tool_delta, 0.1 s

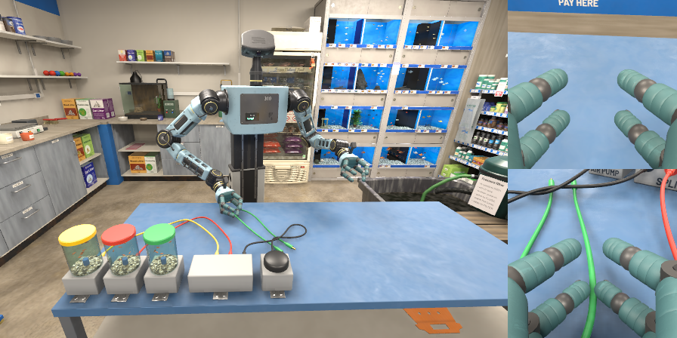R -69 509 847, 51 32 -80, -85 0 -53, 15, tips 19 -15 131, 19 15 131, -19 9 129, -19 -10 129. L 440 368 906, 9 32 -94, -100 0 -10, 36, tips 19 26 131, 19 -26 131, -19 -26 131, -19 26 131. Base. Camera 1411, 0 35 94, 100 -1 0

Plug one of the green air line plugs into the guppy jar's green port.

R485524447509500497499t500500500i500500500m500488494r500511495 L500500500500500500501i500500500r500500500 B500500500
